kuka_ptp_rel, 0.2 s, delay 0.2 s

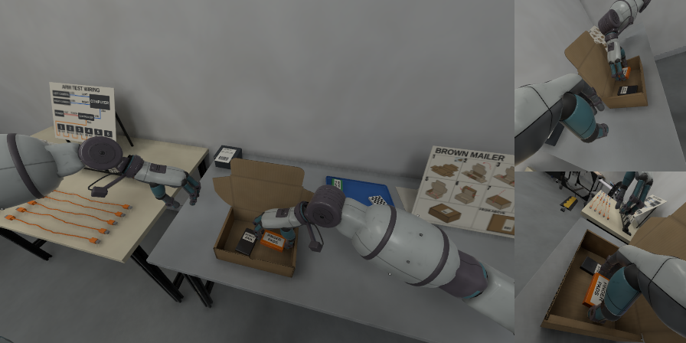R joints 73 39 -70 119 65 -59 -10, 531 45 61, 0 4 -100, 16 99 4, 74, tips 21 8 153, 30 102 155, 6 102 155. L joints 60 90 -51 123 112 -40 -44, 527 347 177, 6 -12 -99, -49 86 -13, 32, tips 21 -32 153, 30 -84 155, 6 -85 154. Torso joints 467. Base. Camera 205 20 654, 73 18 -66, 24 -97 0

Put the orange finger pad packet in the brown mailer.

R: PTP_REL {A1 -0.76, A2 -0.14, A3 -0.35, A4 -0.84, A5 -0.51, A6 0.81, A7 -0.71}
R: GRIP(59.2)
R: SET_thumb({thumb_x -0.9, thumb_y -7.5, thumb_z -0.2})
R: SET_index({index_x -0.3, index_y 4.7, index_z 0.1})
R: SET_middle({middle_x -0.1, middle_y 2.3, middle_z 0.2})
L: GRIP(31.1)
